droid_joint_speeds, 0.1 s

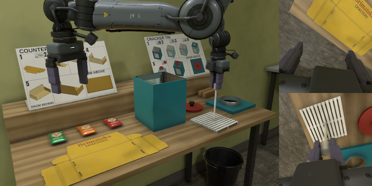R joints 62 36 -124 106 -44 -35 92, 258 -186 1003, 0 0 -100, 87 -49 0, 21. L joints 20 7 15 79 8 -100 -24, 527 409 1134, 0 0 -100, 0 -100 0, 94. Torso joints 772. Base. Camera -4 863 1320, 51 -80 -31, -85 -53 -3

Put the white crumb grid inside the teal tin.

[0.11, 0.09, 0.06, 0.22, -0.19, -0.03, 0.14, 1.00, 0.00, 0.00, 0.00, -0.01, 0.00, 0.00, 0.00, 0.00, 0.001, 0.000, 0.000, 0.00]
